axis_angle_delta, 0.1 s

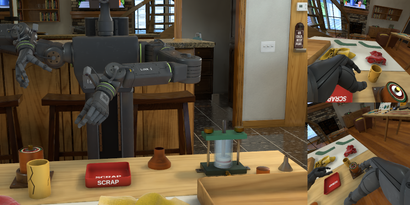R 432 -213 290, 34 70 -62, 72 -62 -31, 81, tips 13 -10 103, 18 89 104, 3 90 105, -11 90 102, -24 88 86. L 626 -61 173, 20 -69 -70, -95 -31 3, 16, tips 13 -19 104, 12 -59 105, 6 -36 62, -9 -34 53, -18 -33 49. Base. Camera 1762 73 447, -98 7 -19, 8 100 -1

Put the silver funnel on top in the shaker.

right position: 0.0 0.0 0.0; rotation: -0.09 -0.39 -0.92 0.1
left position: -0.4 8.3 1.7; rotation: 0.08 0.00 1.00 7.0; thumb: 0.0 0.0 0.0; index: 0.0 0.0 0.0; middle: 0.0 0.0 0.1; ring: 0.0 0.0 0.1; little: 0.0 0.0 0.0
base: 0.0 0.0 0.0
